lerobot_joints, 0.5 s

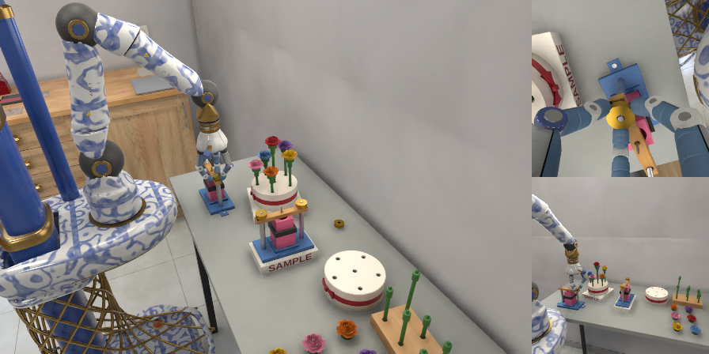R joints 7 1 -1 134 -1 45 -132, 355 -45 130, 0 -1 -100, -56 83 -1, 25, tips 0 -20 146, 19 10 147, -17 10 146. Torso joints 536. Base. Camera 77 -1016 735, 35 77 -53, 90 -44 -5
{"j1.pos": 7.1, "j2.pos": 0.9, "j3.pos": -1.1, "j4.pos": 133.7, "j5.pos": -0.6, "j6.pos": 45.4, "j7.pos": -131.9, "grip.pos": 17, "thumb_x.pos": 0.0, "thumb_y.pos": -20.1, "thumb_z.pos": 146.3, "index_x.pos": 18.6, "index_y.pos": 9.9, "index_z.pos": 146.7, "middle_x.pos": -17.1, "middle_y.pos": 10.5, "middle_z.pos": 146.4, "t1.pos": 536.4, "forward.pos": 0.0, "left.pos": 0.0, "turn_left.pos": 0.0}

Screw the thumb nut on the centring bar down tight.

{"j1.pos": 6.4, "j2.pos": 0.8, "j3.pos": -1.8, "j4.pos": 133.7, "j5.pos": -0.6, "j6.pos": 45.6, "j7.pos": -73.6, "grip.pos": 5, "thumb_x.pos": 0.0, "thumb_y.pos": 0.0, "thumb_z.pos": 134.4, "index_x.pos": -9.9, "index_y.pos": -4.6, "index_z.pos": 127.6, "middle_x.pos": 9.4, "middle_y.pos": -5.1, "middle_z.pos": 127.6, "t1.pos": 536.6, "forward.pos": 0.0, "left.pos": 0.0, "turn_left.pos": 0.0}
